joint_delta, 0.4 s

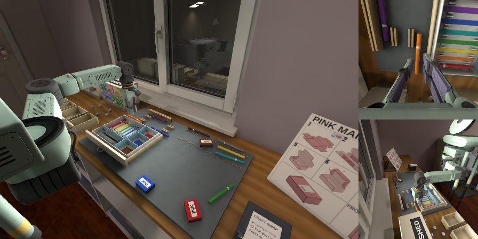R joints -75 99 90 79 81 90 83, 718 345 85, 2 -1 -100, -100 -6 -2, 24. Torso joints 584. Base. Camera 207 -396 563, 67 51 -54, 61 -79 0

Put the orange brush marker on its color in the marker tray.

R518497507477502509546500 B500500500
